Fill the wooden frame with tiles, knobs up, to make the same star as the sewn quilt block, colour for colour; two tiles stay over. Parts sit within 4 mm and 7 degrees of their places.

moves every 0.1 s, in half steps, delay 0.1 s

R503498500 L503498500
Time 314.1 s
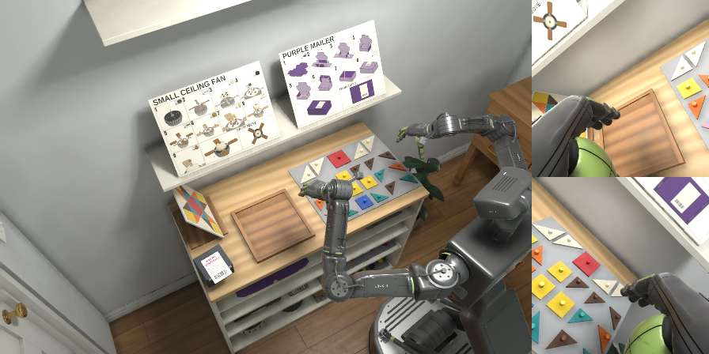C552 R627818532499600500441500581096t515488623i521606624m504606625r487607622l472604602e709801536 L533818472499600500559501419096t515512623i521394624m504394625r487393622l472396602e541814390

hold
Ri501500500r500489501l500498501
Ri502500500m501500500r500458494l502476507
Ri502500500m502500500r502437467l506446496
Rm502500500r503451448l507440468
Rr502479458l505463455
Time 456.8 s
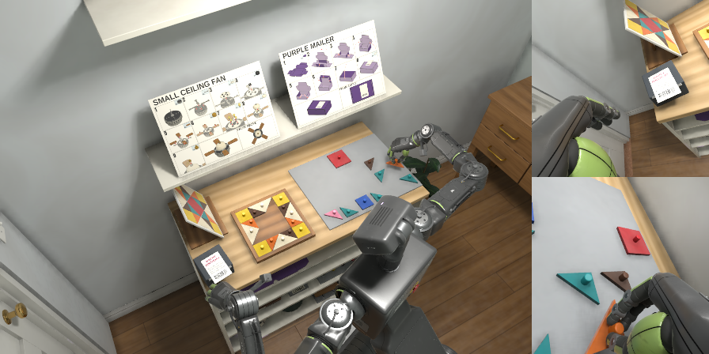C552 R629876566500600500405500531006t515536624i524556625m506558625r490541559l479540553e675816492 L457818379500600500572500431096t515512623i521394624m504394625r487393622l472396602e489813301

R389486461500534500500e505498494
R380494456499536502500
R376498455499536502500
R377498456500536500500
R379498458500538500500
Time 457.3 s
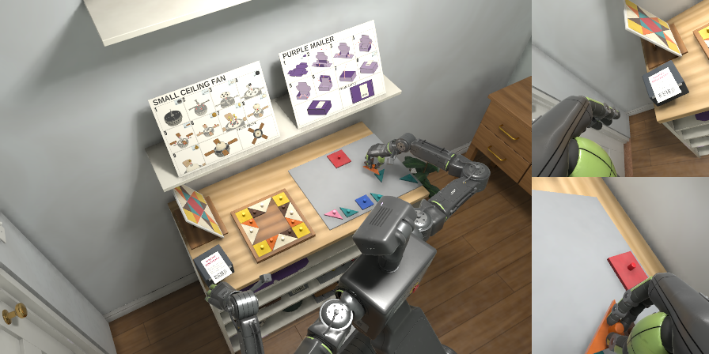C552 R597873554500600500420500560006t515536624i524556625m506558625r490541558l478541552e673816495 L457818378500600500572500431096t515512623i521394624m504394625r487393622l472396602e489813301

R379500458500538500500
R380500459502538501500
R379498458502540501500
R379498458500540500500e383512574
R380498459500538500500
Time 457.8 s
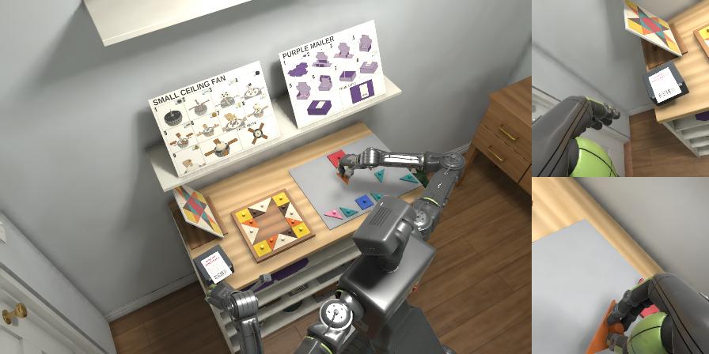C552 R567873543500600500443500582006t515536624i524556625m506558625r490541558l478541552e656819509 L457818379500600500572500431096t515512623i521394624m504394625r487393622l472396602e489813301

R382498460502538501500
R380500456502538501500
R380498456500536500500
R378498455500536500500e334508504
R382500457500536500500e340506486
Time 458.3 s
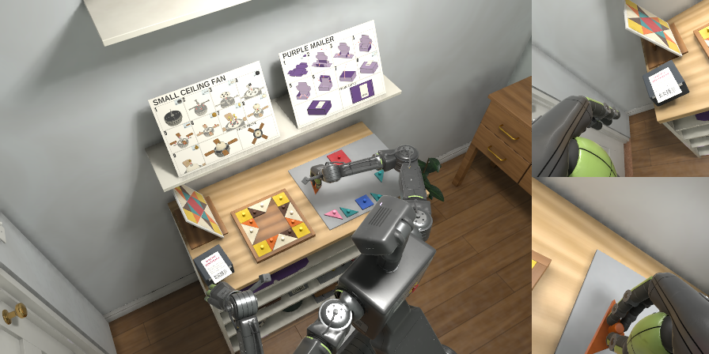C552 R534873532500600500475500597006t515536624i524556625m506558625r490541558l478541552e617823522 L457818379500600500572500431096t515512623i521394624m504394625r487393622l472396602e489813301

R383498456502536501500e343506468
R387500457502536501500e350506453
R393502459502532501500e365504442
R405504463500528503500
R422508470500524503500
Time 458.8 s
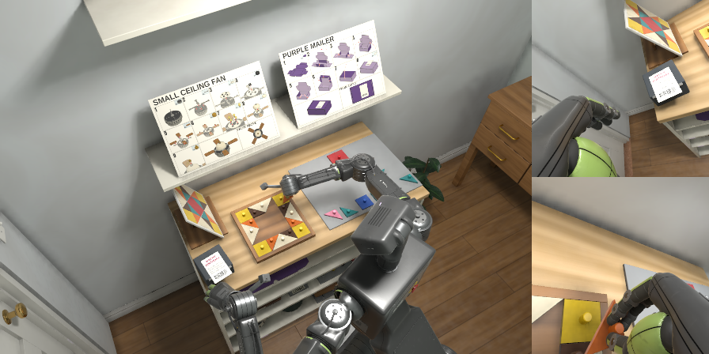C552 R500874519500600500511500599006t515536624i524556625m506558625r490541558l478541552e570825509 L456819378500600500572500431096t515512623i521394624m504394625r487393622l472396602e489813301

R445512480502518501500
R463512486502512501500
R483508492
R497502498499502502500
hold
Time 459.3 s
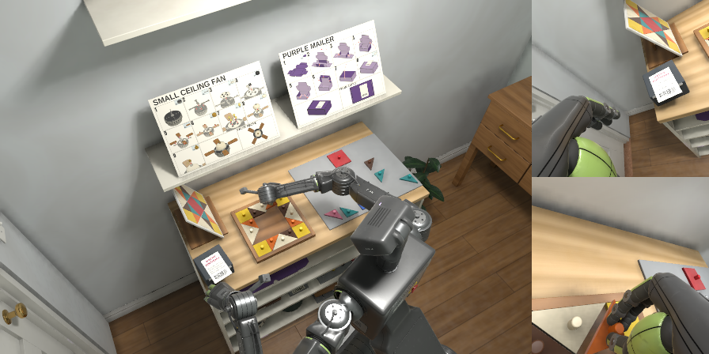C552 R488877515500600500523500597006t515536624i524556625m506558625r490541558l478541552e559827500 L456818378500600500572500431096t515512623i521394624m504394625r487393622l472396602e489813301

R503498500500500500500
R503498500
R503500500
R503510502500502503500
R503524502
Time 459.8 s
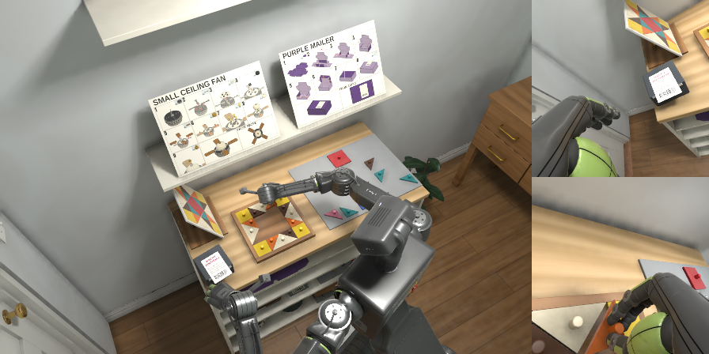C552 R488878515500600500524500597006t515536624i524556625m506558625r490541558l478541552e559827500 L456818378500600500572500431096t515512623i521394624m504394625r487393622l472396602e489813301

R504526501500502503500
R503520500
R502512504
R501506506
R501502506
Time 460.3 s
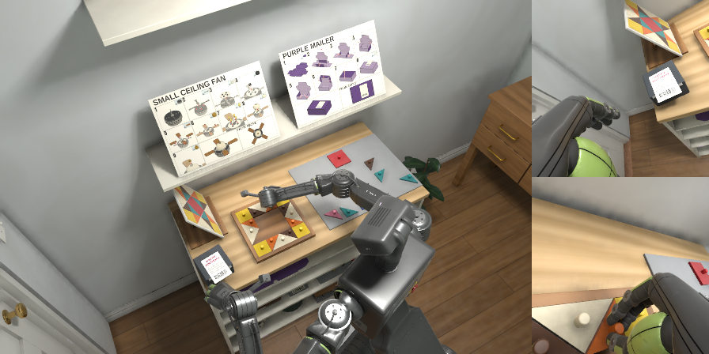C552 R488883516498600500525500597006t515536624i524556625m506558625r490541558l478541552e559830499 L456818379500600500572500431096t515512623i521394624m504394625r487393622l472396602e489813301

R502500504
R502502504
R503504502
hold
hold
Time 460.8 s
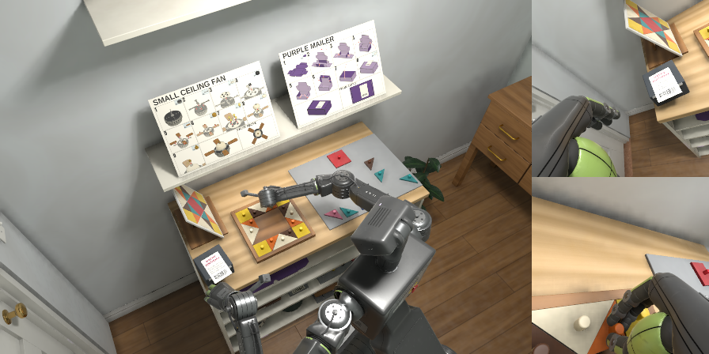C552 R488884516498600500525500597006t515536624i524556625m506557625r490541558l478541552e559831499 L456818378500600500572500431096t515512623i521394624m504394625r487393622l472396602e489813301

R502498501t500505499m500497499
Rt500502500i500499500m500499500
Rt500499500i500501500m500501500
R503496500t500497500i500504500m500504500
R503492500t500495500i500506500m500506500
R503484500t501493500i500509500m500508500r500499503l500498502
R504472501t501496500i500506500m500504500r500498503l500498503
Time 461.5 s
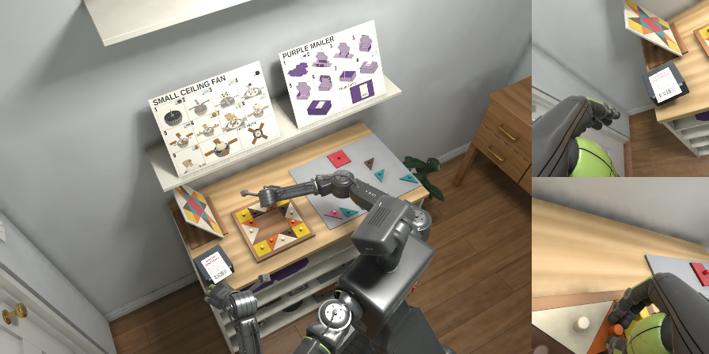C552 R488884517498600500525500597016t514531625i524560625m506562625r490541558l478541553e559830499 L456818379500600500572500431096t515512623i521394624m504394625r487393622l472396602e489813301

R512460504r500499506l501498503e509474512
R535460517500504500500l501499503
R561466529500506500500
R584480542498508499500r500500502l500500502
R598488550498510499500e584492554
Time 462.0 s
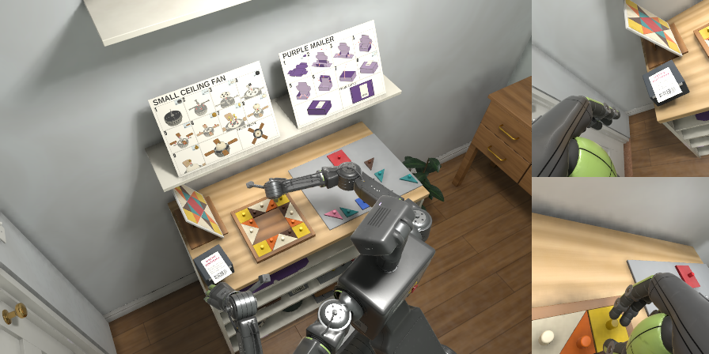C552 R497875521498600500528500596023t515528625i524565625m506565625r490540564l479538557e565826505 L456818378500600500572500431096t515512623i521394624m504394625r487393622l472396602e489813301

R608496553498512499500l500500501e591480552
R613496553498514499500l500500501e596478546
R613496556500514500500
R613498556498512499500l500501501
R611498555498512499500
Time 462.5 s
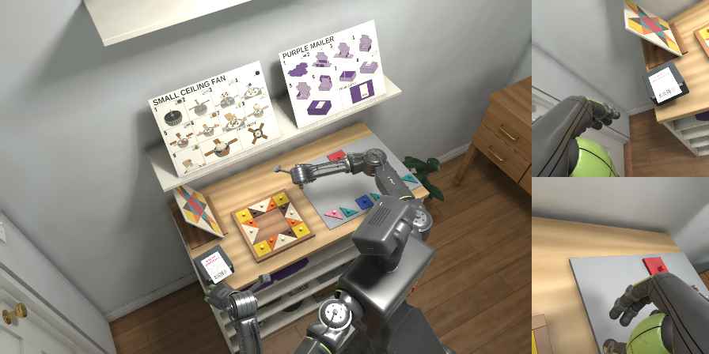C552 R529874537498600500540501592023t515528625i524565625m506565625r490540566l479539559e596823520 L457818379500600500572500431096t515512623i521394624m504394625r487393622l472396602e489813301

R615500557500512497500e597494514
R613500556501512498500e598492507
R611498555500512500500e596492500
R614498555498512499500e595490495
R615498557500512500500 Le499502502
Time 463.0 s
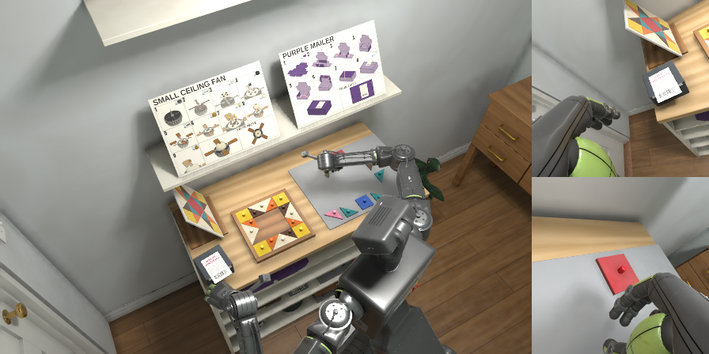C552 R556874551499600500549500587023t515528625i524565625m506565625r490540566l478539559e618821522 L457818379500600500572500431096t515512623i521394624m504394625r487393622l472396602e489813300

R614500555501512498500
R611498555501512498500
R607504554500512500500
R600506551500512500500
R590512544501510498500
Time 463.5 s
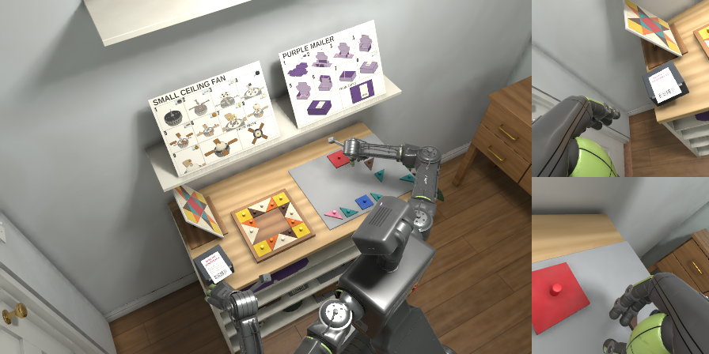C552 R589875568499600500559500581022t515528625i524565625m506565625r490540566l479539559e644820516 L457818379500600500572500430096t515512623i521394624m504394625r487393622l472396602e489813301

R578518537501508498500
R557522528500506500500
R537524518500504500500
R518516509
hold
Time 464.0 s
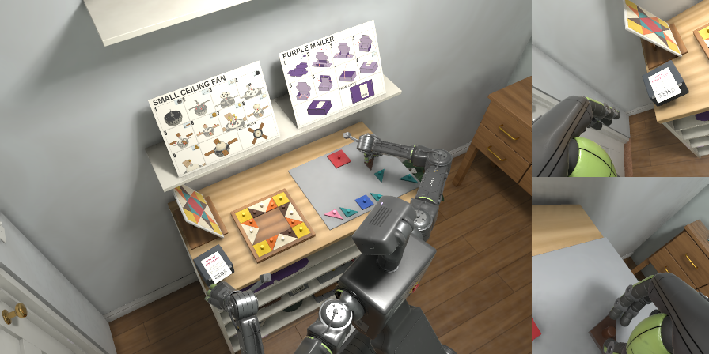C552 R602881574500600500563500578022t515528625i524565625m506565625r490540566l479539559e650821513 L457818379500600500572500431096t515512623i521394624m504394625r487393622l472396602e489813301

hold
hold
R501508498t500507500i500495500m500495500
R501520498
R500524500t500506500i500495500m500495500
R500520500t500506500i500495500m500495500
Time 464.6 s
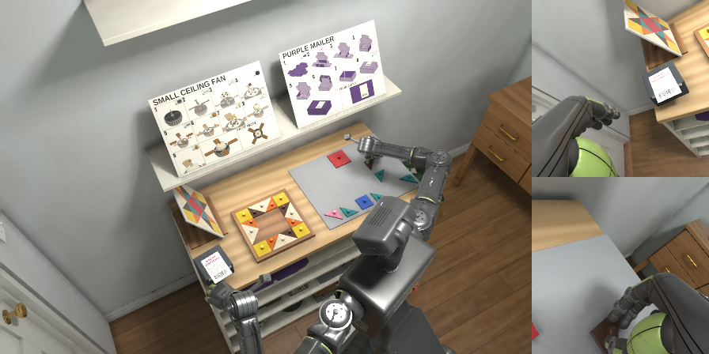C552 R603884574500600500563500578011t515534625i524560625m506560625r490540566l479539559e650822513 L457818379500600500572500431096t515512623i521394624m504394625r487393622l472396602e489813301

Rt500506500i500495500m500495500
Rt500501499i500495500m501500500
Rt500505498i499499499m500498499
R500500500t500510497i499497499m500496498r500501498l500500498
Rt501509498i499499499r500500497
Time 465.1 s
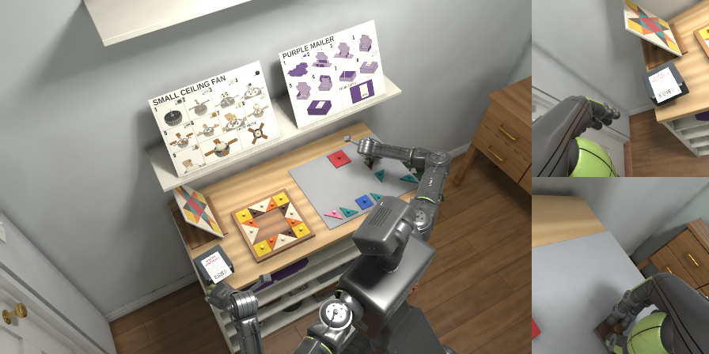C552 R603886574500600500563500578007t515536625i524557626m506559626r490540566l478539559e650822513 L457818379500600500572500431096t515512623i521394624m504394625r487393622l472396602e489813301

Rt501506498l501500497
Ri499498499r500500497
Rt500506498i499497499l500501498
hold
Rr499501499l500501499
Rr499501499
R501498498
Rl500500499
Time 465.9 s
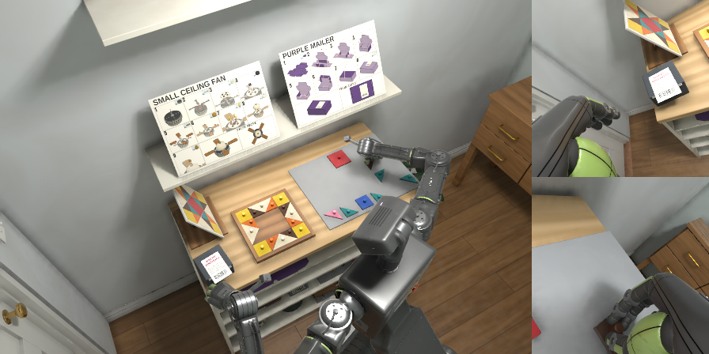C552 R603886574500600500563500578007t515537625i524558625m506558626r490541560l478541555e650822513 L457818379500600500572500431096t515512623i521394624m504394625r487393622l472396602e489813301

hold
hold
R498476499
R495452496500498500500
R483446487500488500500
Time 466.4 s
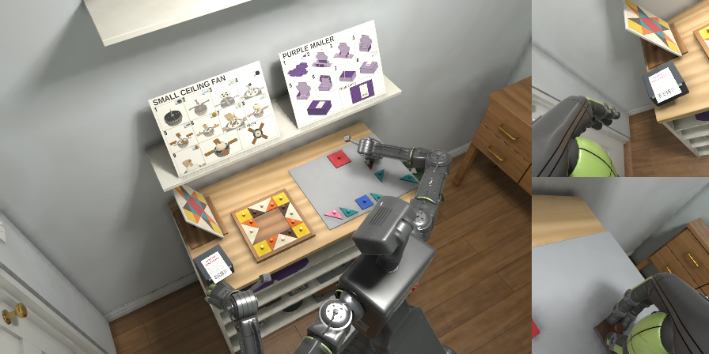C552 R602882574500600500563500578007t515537625i524558625m506558626r490541560l478541554e650821513 L457818379500600500572500431096t515512623i521394624m504394625r487393622l472396602e489813301

R467456474500476500500
R451468462500464500500
R438480453500456500500
R430488447499450502500
R425494443497446500500
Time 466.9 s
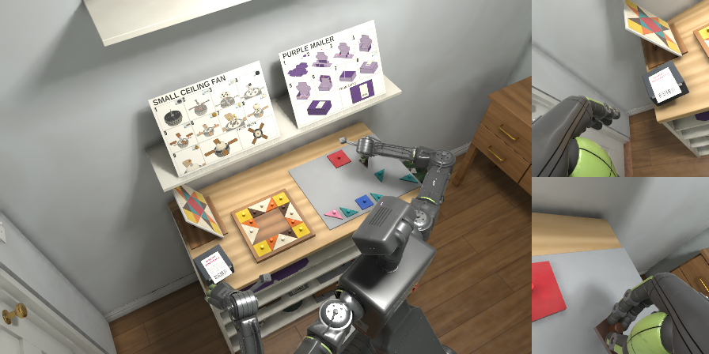C552 R590873565500600501537499593007t515537625i524558625m506558626r490541560l478541554e652820512 L457818379500600500572500431096t515512623i521394624m504394625r487393622l472396602e489813301

R424498442500446500500
R422498440500444500500t500507498r500501499
R422498440499444502500e487498507
R422498440499444502500e483494509
R424500442499444502500
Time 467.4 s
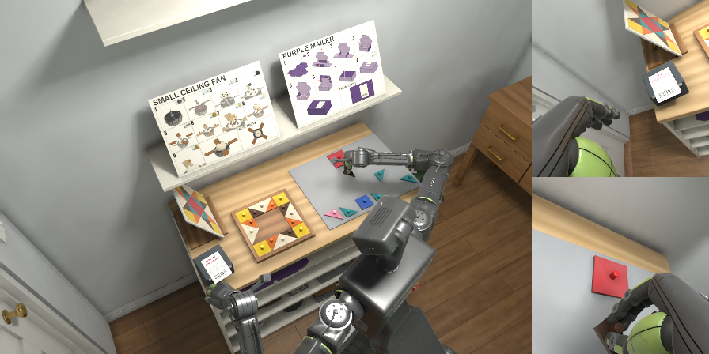C552 R570873549500600500486500599007t515537625i524558625m506558626r490542559l478541554e649820513 L457818379500600500572500431096t515512623i521394624m504394625r487393622l472396602e489813300

R425500440499446502500
R425500440499446502500m500496498r500500499l501500499
R424498442500444500500
R425498443500446500500
R425498443499446502500t500508498
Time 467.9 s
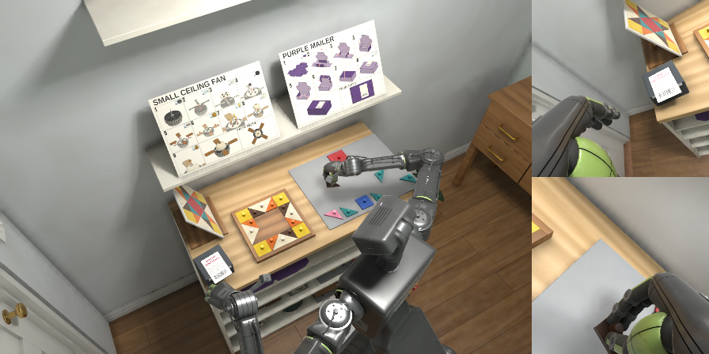C552 R549873533500600500438500579007t515537625i524558625m506558625r490542559l479541553e640821517 L457818379500600500572500431096t515512623i521394624m504394625r487393622l472396602e489812300

R425498443499446502500e451498515
R425500440499446502500e448494516
R425498443499446502500e442498513
R425498443500444500500
R425498443500444500500
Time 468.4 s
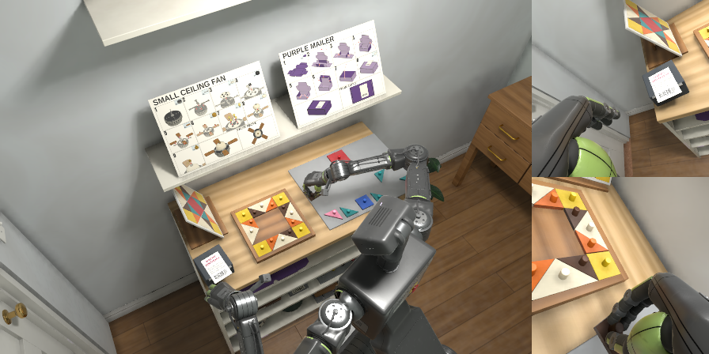C552 R528873517500600500408500538007t515537625i524558625m506558625r490542559l479541553e624821521 L457818379500600500572500431096t515512623i521394624m504394625r487393622l472396602e489813301

R425500440499444502500
R425498440499446502500
R427498441499446502500
R425498443500444500500
R425498443502444501500
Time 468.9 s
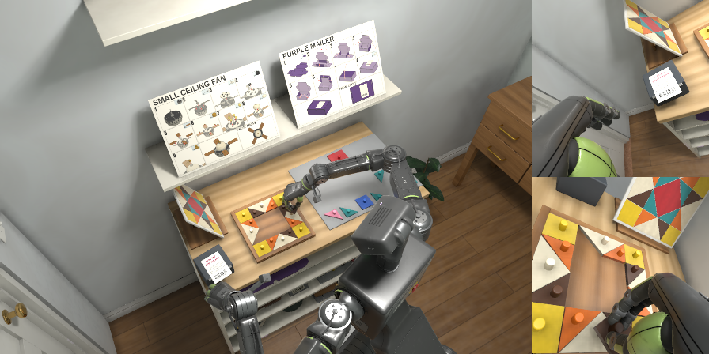C552 R509873502501600499400500492007t515537625i524558625m506558625r490542559l479541553e607823521 L457818379500600500572500431096t515512623i521394624m504394625r487393622l472396602e489813301

R427498441500444503500e407506480
R428500443499446502500
R430500447502448501500
R433502446502450501500
R442506453499456502500
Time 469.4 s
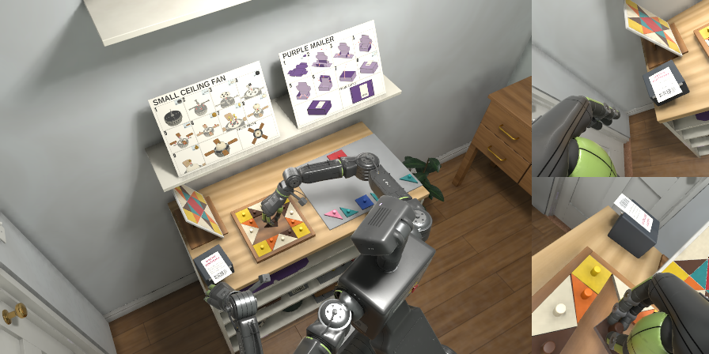C552 R487874485501600500420501440007t515537625i524558626m506558625r490542559l479541553e576827512 L456818378500600500572500431096t515512623i521394624m504394625r487393622l472396602e489813301

R452508461499462502500
R466510472502472501500
R477512480502480501500
R490508490
hold
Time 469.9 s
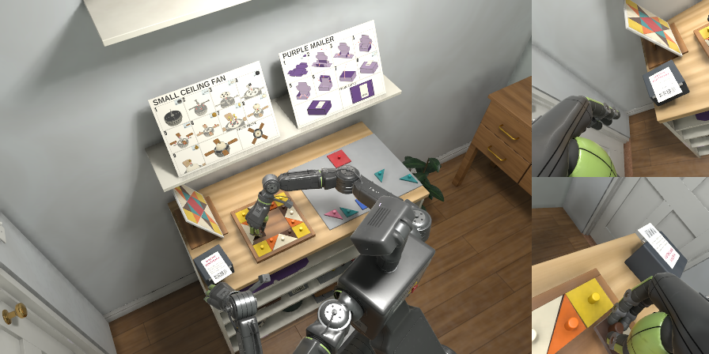C552 R476877476501600500439500420007t515537625i524558626m506558625r490542559l479541553e562830502 L456818378500600500572500431096t515512623i521394624m504394625r487393622l472396602e489813301

hold
hold
hold
hold
R503496502
hold
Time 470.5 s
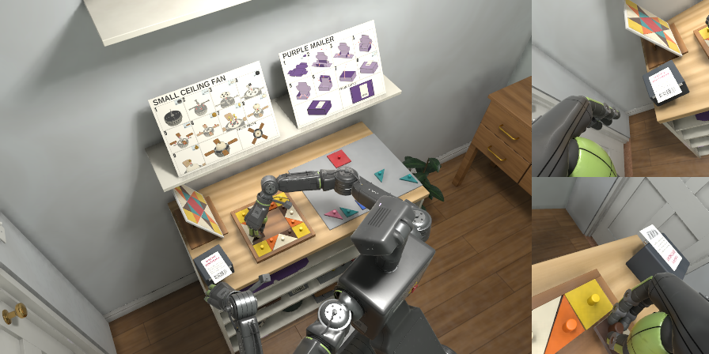C552 R476877477500600500439500421007t515537625i524558626m506558625r490542559l479541553e562830502 L456818379500600500572500430096t515512623i521394624m504394625r487393622l472396602e489813301

hold
hold
R503512500500498500500
R503526500503496500500
R503528500
R503522500
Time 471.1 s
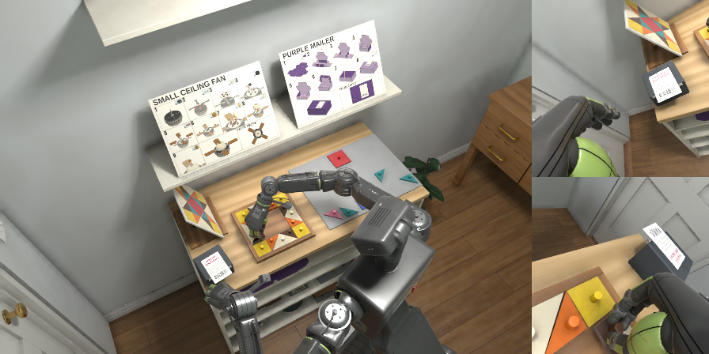C552 R476880477501600501440501420007t515537625i524558626m506558625r490542559l479541553e562831502 L456818379500600500572500431096t515512623i521394624m504394625r487393622l472396602e489813301

R501512498
R500504497e495496496
R500502497
R500500497
R502502497
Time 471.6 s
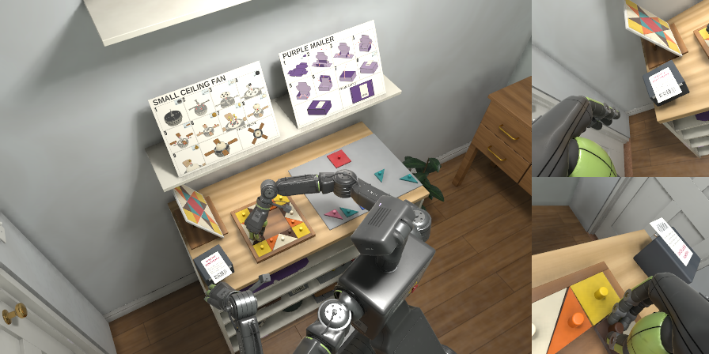C552 R475883476501600501441501420007t515537625i524558626m506558625r490542559l479541553e561832501 L456818379500600500572500431096t515512623i521394624m504394625r487393622l472396602e489813301

R503502500
R503502500
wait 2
Rt500504499i500498499m500498499
R503498500t500501500i500501500m500500501
Rt500498500i500503500m500502500
R503496500t500496500i500505500m500504500
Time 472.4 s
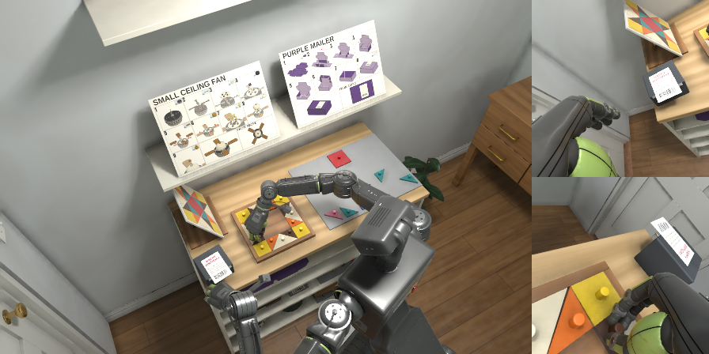C552 R475884476501600501441501420008t515536625i524558625m506559626r490542559l479541553e561832501 L456818379500600500572500431096t515512623i521394624m504394625r487393622l472396602e489813301

R503492500t500491499i500508500m500508499r500500502l500500502
R502484501t500493499i500505500m500506500r500500503l500500503
R506470502m500503500r500500504l500500503
R513458503500502500500t500499500
R537460511500506500500m500499500r500500502l500500502
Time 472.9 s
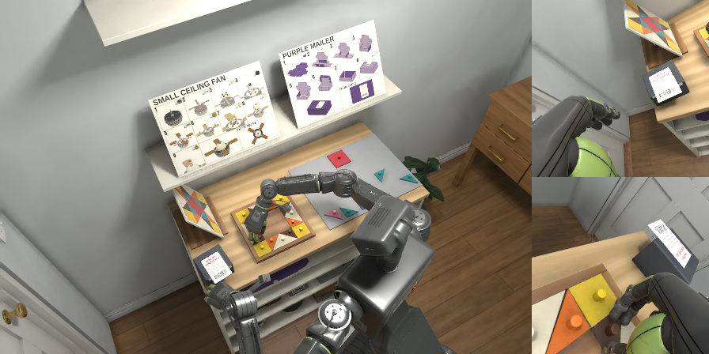C552 R476881476501600501441501420023t515528624i524565625m507566625r490542562l478541556e562831501 L456818378500600500572500431096t515512623i521394624m504394625r487393622l472396602e489813301

R563468520499508502500t500501500r500500502
R587478528499512502500e586488558
R604488532498514499500l500499501e600490557
R613492533498516499500r500499501e615496550
R619498536498518499500e624496542
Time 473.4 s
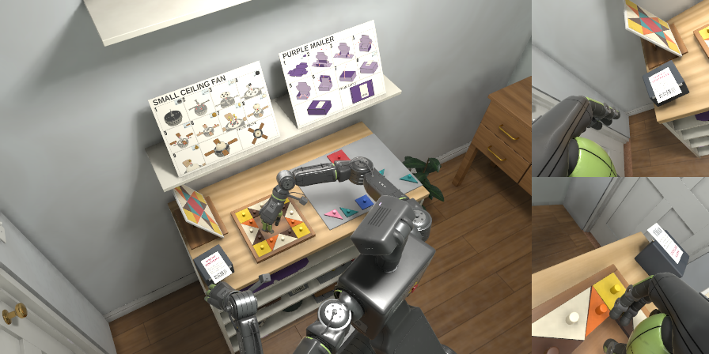C552 R493874482500600501434501425023t515528624i524565625m506565625r490542564l478540558e581827514 L457818379500600500572500430096t515512623i521394624m504394625r487393622l472396602e489813301

R619498536498518499500r500499501l501500501e625494530
R619498536498516499500e627492519
R620498537498516499500l501500501
R620498537498516499500
R620498537500516500500l500499500
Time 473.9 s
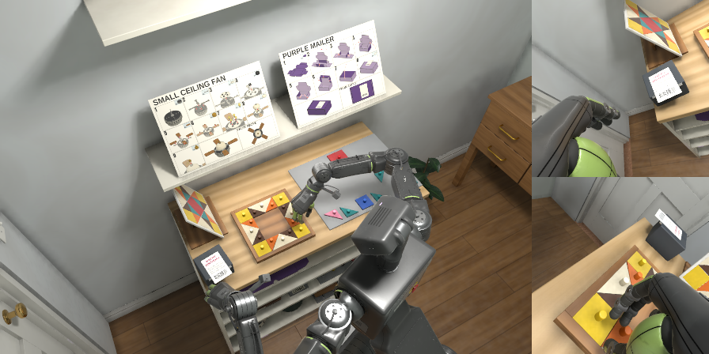C552 R528874493500600500421500438022t515528624i524565625m506565625r490540566l479540559e623826521 L457818379500600500572500431096t515512623i521394624m504394625r487393622l472396602e489813301

R618500537500518500500
R613504536498516499500
R608508533498514499500
R594514529498514499500
R579518525500512500500
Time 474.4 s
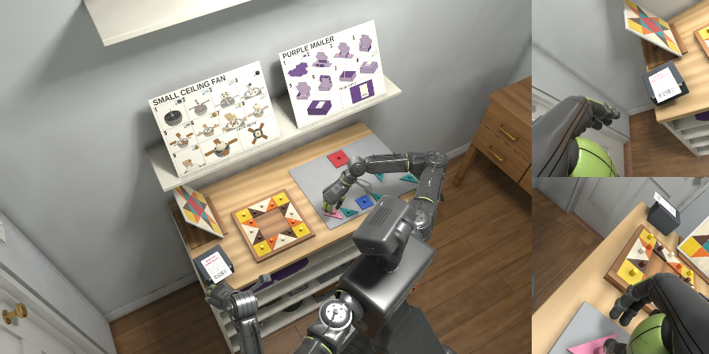C552 R559875502500600500413500451022t515528624i524565625m506565625r490540566l479539559e655821510 L457818379500600500572500431096t515512623i521394624m504394625r487393622l472396602e489813301

R560526521500508500500
R540528513500506500500
R520518507
hold
hold
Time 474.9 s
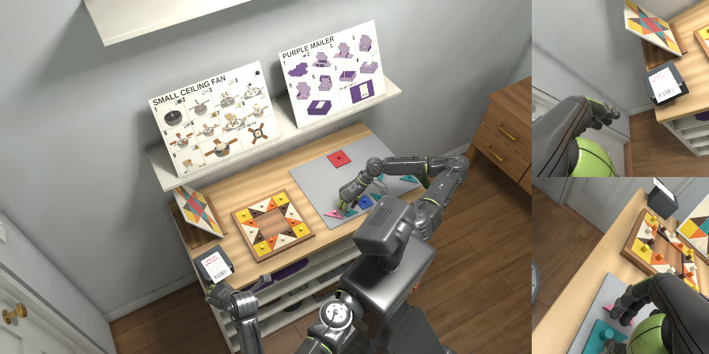C552 R570881506499600500410499457022t515528624i524565625m506565625r490540566l479539559e663819504 L457818378500600500572500431096t515512623i521394624m504394625r487393622l472396602e489813301

R500500500
R500502500t500504500i500495500m500495500
R500512500
R500522500t500504500i500495500m500495500
R500524500t500504500i500495500m500495500
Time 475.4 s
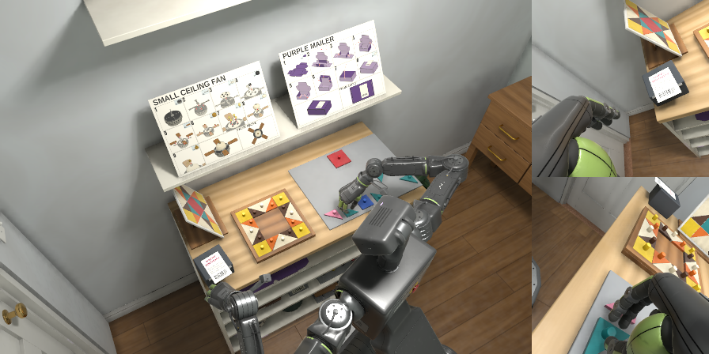C552 R570883506500600500410500456014t515532624i524560625m506560625r490540566l479539559e662820505 L457818378500600500572500431096t515512623i521394624m504394625r487393622l472396602e489813301

R500520500t500504500i500495500m500495500
R500512500t500504500i500495500m500495500
Rt500499500i500496500m500500499
R502502501t500505499i499498499m500498499
Rt500507497m500497498r500500497l501501498
hold
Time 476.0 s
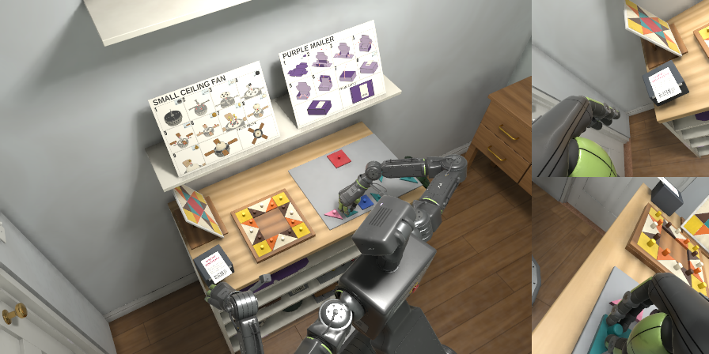C552 R570886506499600500410499456008t515534625i524556626m507557625r490540566l479539559e662820505 L457818378500600500572500431096t515512623i521394624m504394625r487393622l472396602e489813301

Rt500507498i499496499m499496499r500500497l501500497
Rr500500497l500500498
Rt501507499l500500498
R502498501r500500497l500500498
R499476502
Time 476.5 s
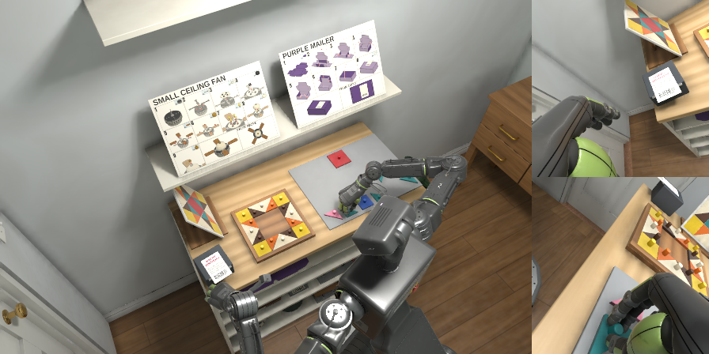C552 R570886506499600500410499456007t515535624i524556626m506556625r490540561l479540555e662820505 L457818378500600500572500431096t515512623i521394624m504394625r487393622l472396602e489813301

R491452498t500506499r500501498l500501498
R470448493t500505499i500497499m500498499l500501499
R445456483r500501500l500501500
R415468476e432512546
R396478471t500505498r500501501
